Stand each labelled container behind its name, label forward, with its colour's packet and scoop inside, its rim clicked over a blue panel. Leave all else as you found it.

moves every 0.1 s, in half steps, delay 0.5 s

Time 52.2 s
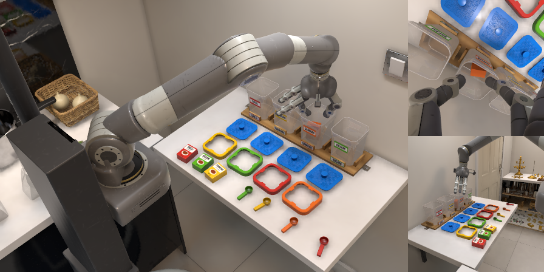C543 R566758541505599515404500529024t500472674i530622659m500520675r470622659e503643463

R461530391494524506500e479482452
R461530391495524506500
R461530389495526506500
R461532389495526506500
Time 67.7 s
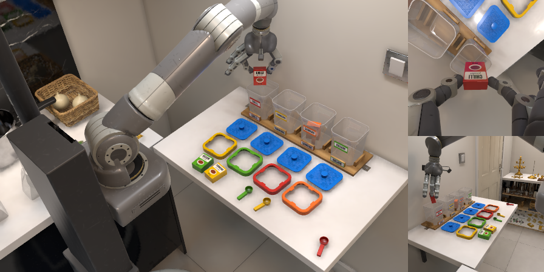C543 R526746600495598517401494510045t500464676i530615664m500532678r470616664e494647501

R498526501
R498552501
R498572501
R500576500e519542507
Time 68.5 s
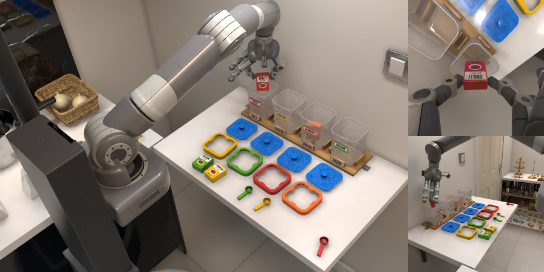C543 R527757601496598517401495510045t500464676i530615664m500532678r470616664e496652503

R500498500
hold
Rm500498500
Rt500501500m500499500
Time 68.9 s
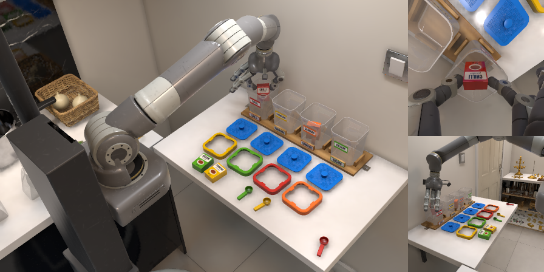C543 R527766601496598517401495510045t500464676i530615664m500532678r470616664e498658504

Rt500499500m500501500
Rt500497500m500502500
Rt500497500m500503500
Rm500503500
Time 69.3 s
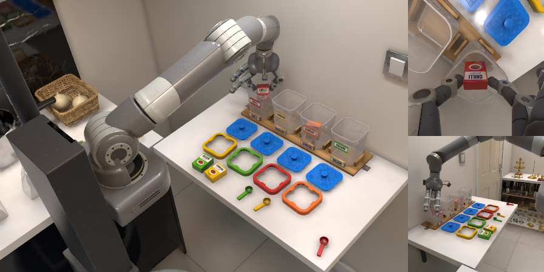C543 R527766601497598517401495510045t500464676i530615664m500532678r470616664e498658504

Ri500505497r500504497
Ri500507495r500507495
Ri500506495m500501500r500507495
hold
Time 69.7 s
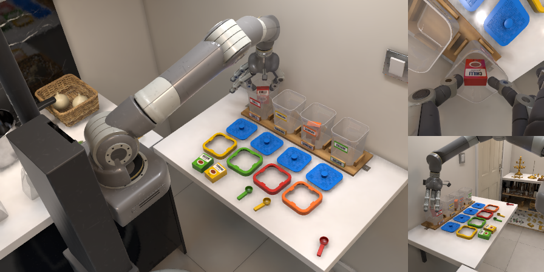C543 R527766601497598518401495510048t500462676i530615664m500534678r470616664e498658504

Ri500502498r500501499
hold
Rr500501499
R500496500t500504500i500502499m500496500
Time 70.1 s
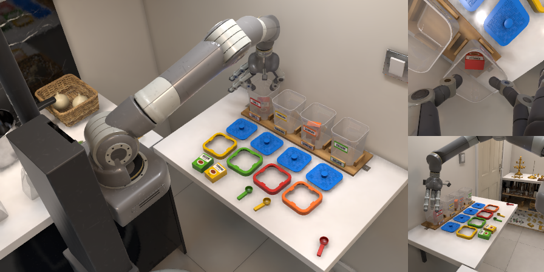C543 R527766601497598518401495510052t500461676i530621660m500536678r470621660e498658504

R499472498t500505500m500495500r500503497
R501448489t500505500m500495500
R508440453496504499500t500501500m500499500
R517448415492506500500t500510498i500497503m500485496r500501499
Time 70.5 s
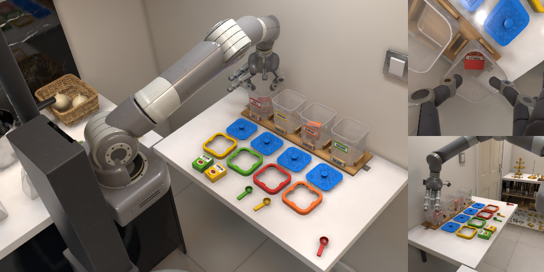C543 R527766601497598518401495510053t500461676i530623658m500537678r470622660e498658504

R526472389490508501500t500503500i500499500m500498500r500503497
R528498376488508502500t500510498i500498501m500487497r500502498
R528514374486508502500t500498501i500502498m500505502r500505496
R526522376486508502500i500503497
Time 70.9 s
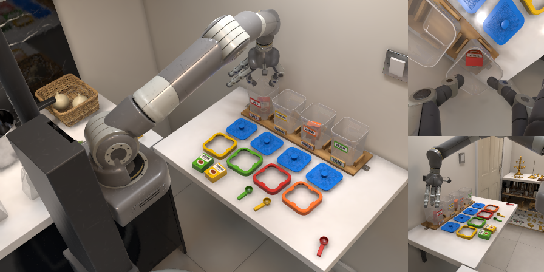C543 R527757596497599516401495511043t500465676i530625657m500532678r470621660e497650500

R526524376486508502500i500503497r500504496e506486446
R528526376486508502500i500505496e507490448
R526526376486508502500t500499500i500505496e504490453
R527526378486508502500m500501500e503490455
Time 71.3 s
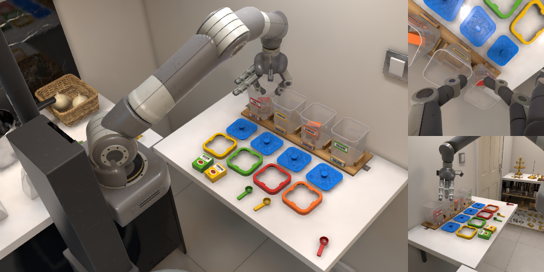C543 R533755570498600509402496517027t500472675i530619662m500522676r470621660e497640485

R527526378486508502500i500503497e503494457
R527526378486508502500
R527526378486508502500
R527526378488508502500
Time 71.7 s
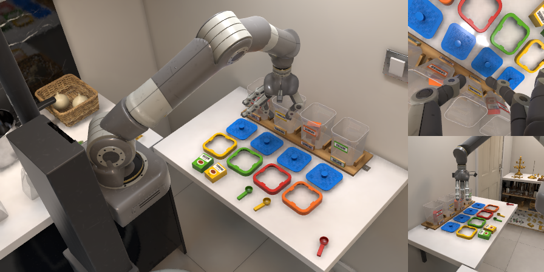C543 R539760542496600499403497523038t500468676i530622660m500529678r470625657e497637473

R525526379489508504500
R527524378487508504500
R529526378486508502500
R527526378486508502500e509516462
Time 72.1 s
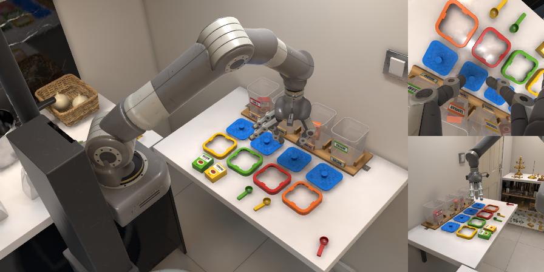C543 R545766515495599490405498530039t500468676i530624657m500530678r470625657e498636463

R525526379489508504500
R527526378489508504500
R527528380488508502500
R525528387488508502500
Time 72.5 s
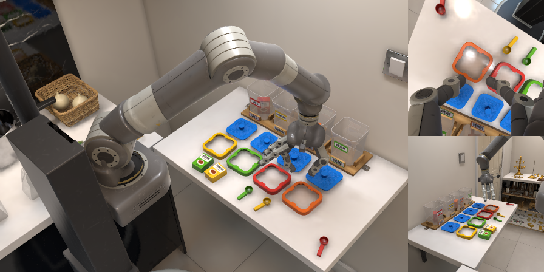C543 R550772487491598482407498536039t500468676i530624657m500530678r470625657e499637455

R519526412490506503500
R513522441492504502500
R507514470
hold
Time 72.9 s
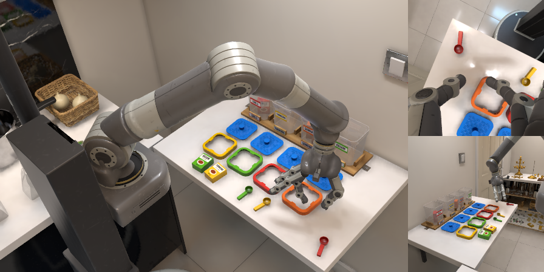C543 R556778460487596474409499542039t500468676i530624657m500530678r470625657e502642447

hold
hold
R501524502
R501546502500504500500
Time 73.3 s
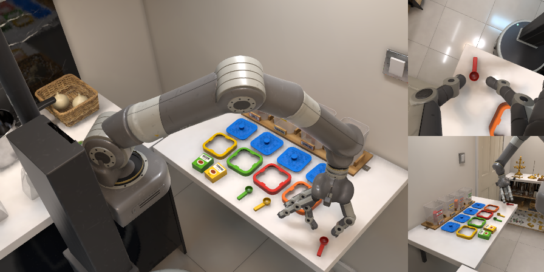C543 R559783445484594470411499545039t500468676i530624657m500530678r470625657e504647443

R501550502
R500540500
R498528501
R499518503e505514494
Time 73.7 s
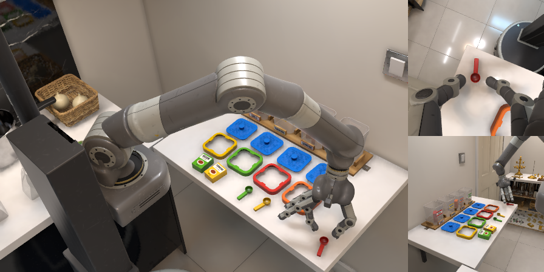C543 R559783445485594469410500545039t500468676i530625657m500530678r470625657e504647444

R501508502
hold
R499500498
hold
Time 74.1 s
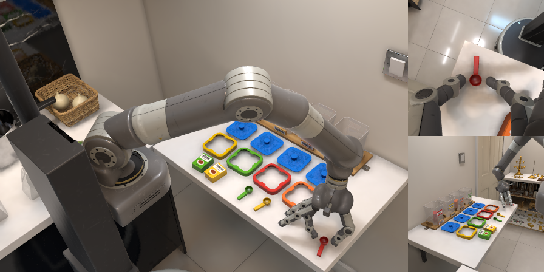C543 R559794446484594470411499546039t500468676i530624657m500530678r470625657e508655444

Rt500504500m500495500
Rt500505500
Rt500505500m500495500
Rt500505500m500495500
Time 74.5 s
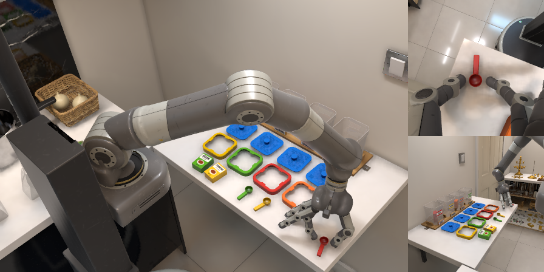C543 R559795446484594470411500546039t500468676i530625657m500530678r470625657e508656444

Rt500505500m500495500
Rt500502499i500499501m500496499r500499501
Rt500502499i500495504m500496498r500495505
Rt500503499i500493506m500495498r500494505
Ri500492506m500496499r500493506
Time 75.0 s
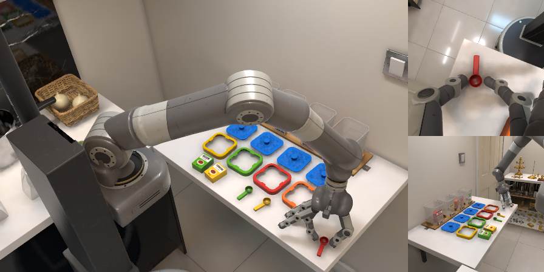C543 R559795446484594470411500546030t500472676i530624657m500525678r470625657e508656444

Ri500494505r500496503
Ri500496503r500495503
Ri500497502
Rr500497502
